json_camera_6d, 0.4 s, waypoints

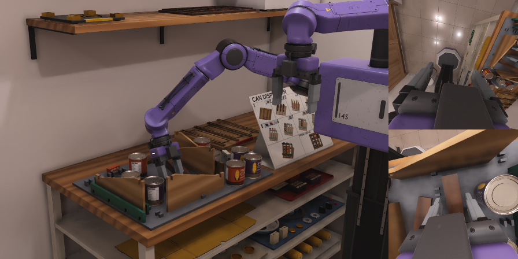R -71 172 1586, 28 96 1, -71 21 -67, 58. L 254 -65 1191, -1 95 32, -70 -23 67, 94. Base. Camera 1599, 1 -95 -31
{"right": {"position": [-0.071, 0.172, 1.586], "rotation": [0.647, -0.177, -0.742, -0.710, 0.214, -0.671], "gripper": 0.058}, "left": {"position": [0.254, -0.065, 1.191], "rotation": [-0.710, 0.214, -0.670, -0.704, -0.231, 0.672], "gripper": 0.094}, "base": [0.000, 0.000, 0.000]}

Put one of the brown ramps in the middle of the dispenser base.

{"right": {"position": [-0.071, 0.189, 1.592], "rotation": [0.647, -0.175, -0.742, -0.711, 0.211, -0.670], "gripper": 0.058}, "left": {"position": [0.253, -0.065, 1.191], "rotation": [-0.710, 0.215, -0.670, -0.704, -0.231, 0.672], "gripper": 0.094}, "base": [0.000, 0.000, 0.000]}
